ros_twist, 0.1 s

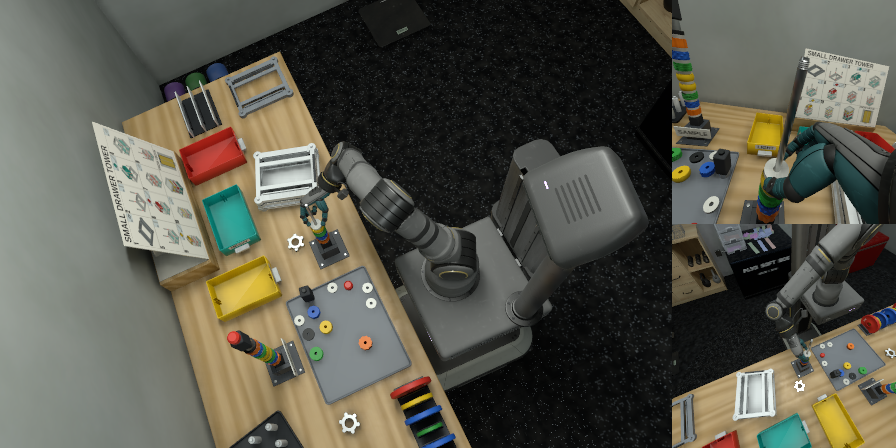R 327 -271 960, 22 50 -84, 92 -40 0, 15, tips 13 20 104, 13 59 105, 6 37 56. Base. Camera 290 330 2268, -1 -40 -92, -91 38 -16

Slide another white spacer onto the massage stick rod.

twist: {linear: {x: 0.000, y: 0.000, z: 0.000}, angular: {x: 0.00, y: 0.00, z: 0.00}}
gripper: {position: 0.000}
thumb: {thumb_x: 0.000, thumb_y: -0.018, thumb_z: 0.010}
index: {index_x: -0.005, index_y: 0.012, index_z: 0.008}
middle: {middle_x: 0.000, middle_y: 0.000, middle_z: 0.000}
cmd_vel: {linear: {x: 0.000, y: 0.000}, angular: {z: 0.00}}
